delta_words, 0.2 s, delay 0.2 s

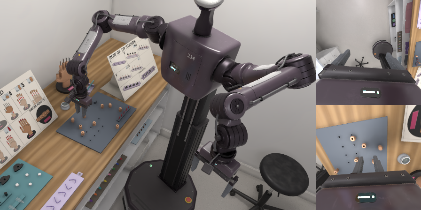R -238 1124 1126, 0 100 0, -88 0 47, 30. L 276 739 511, 0 100 0, -72 0 70, 110. Base. Camera 2064, 10 66 74, 99 -15 0

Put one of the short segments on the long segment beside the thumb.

R right 2 down 32 near 31 tipaway 0 L right 1 tipaway 0
